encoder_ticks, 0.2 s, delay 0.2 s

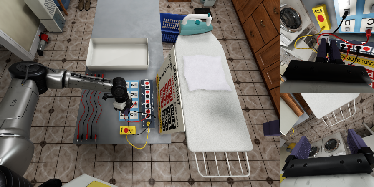R joints -13 116 11 131 108 -72 43, 355 -375 477, 0 0 -100, 0 -100 0, 94. L joints 62 42 -101 108 89 -65 -37, 343 142 158, -40 -24 -88, 91 -20 -36, 11. Torso joints 626. Head 17 69. Camera 213 17 849, 35 11 -93, 30 -96 0
1903,3371,2175,3535,3280,1234,2539,94,2758,2525,894,3275,3065,1305,1629,11,626,2244,2831

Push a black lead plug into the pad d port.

1902,3371,2175,3535,3280,1235,2539,94,2656,2496,945,3152,3067,1470,1312,0,626,2245,2831
